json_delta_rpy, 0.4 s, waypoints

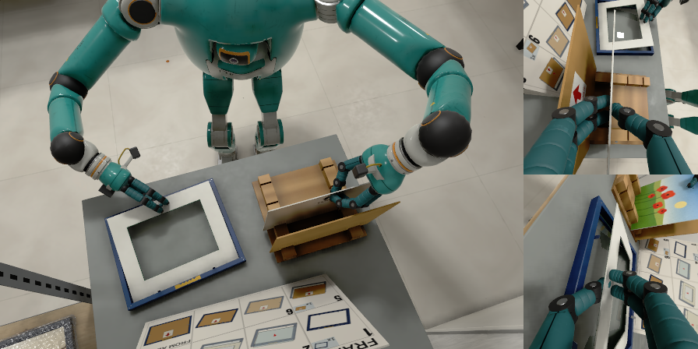R 547 -211 46, 43 76 -48, 38 33 86, 0, tips 0 -8 145, 12 5 146, -12 6 145. L 597 184 194, 5 -53 -85, -97 -23 9, 0, tips 0 7 145, 12 -7 146, -12 -7 146. Camera 852 1 858, -42 4 -91, 6 100 2

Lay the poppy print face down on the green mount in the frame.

{"right": {"position": {"x": 0.2, "y": -0.1, "z": 0.1}, "rotation": {"roll": -0.2, "pitch": 0.1, "yaw": 0.0}, "grip": 0.05, "thumb": {"thumb_x": 0.0, "thumb_y": 1.0, "thumb_z": 0.0}, "index": {"index_x": 0.0, "index_y": 10.6, "index_z": 1.0}, "middle": {"middle_x": 0.0, "middle_y": 10.7, "middle_z": 1.0}}, "left": {"position": {"x": -0.1, "y": 0.0, "z": 0.2}, "thumb": {"thumb_x": 0.0, "thumb_y": -20.9, "thumb_z": -12.4}, "index": {"index_x": 0.0, "index_y": 15.6, "index_z": -7.6}, "middle": {"middle_x": 0.0, "middle_y": 15.6, "middle_z": -7.6}}}
